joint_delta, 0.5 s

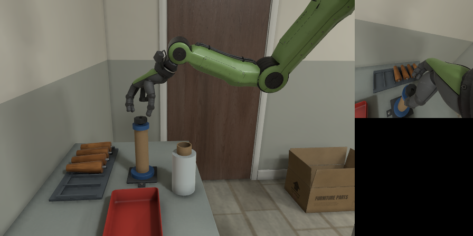R joints 24 16 86 -73 48, 627 -301 1039, 18 19 -96, 72 -70 0, 64, tips 15 7 124, 24 86 125, 6 86 125, -10 40 66. Torso joints 896. Camera 599 451 1251, -12 -95 -30, -99 12 1

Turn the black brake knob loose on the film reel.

R491504502505507501t500499500i500501500m500500500r500500500
